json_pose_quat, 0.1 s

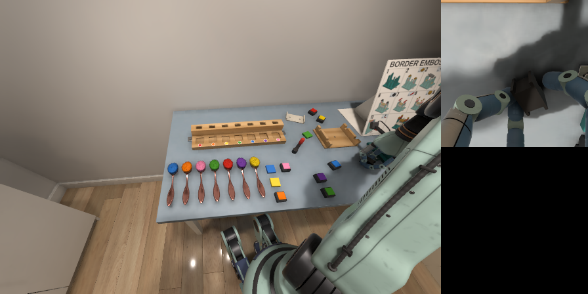R 161 -442 17, -3 8 -100, -69 -72 -4, 22, tips 0 -5 146, 37 21 146, -7 6 146. Base. Camera 76 185 507, 57 -20 -80, -34 -94 0
{"arm": {"position": [0.161, -0.442, 0.017], "rotation": [0.033, -0.926, 0.374, 0.029], "gripper": 0.022, "thumb": [0.000, -0.005, 0.146], "index": [0.037, 0.021, 0.146], "middle": [-0.007, 0.006, 0.146]}, "base": [0.000, 0.000, 0.000]}

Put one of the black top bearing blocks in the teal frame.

{"arm": {"position": [0.161, -0.440, 0.019], "rotation": [0.020, -0.927, 0.374, 0.019], "gripper": 0.006, "thumb": [0.000, -0.004, 0.145], "index": [0.034, 0.020, 0.146], "middle": [-0.004, 0.003, 0.145]}}
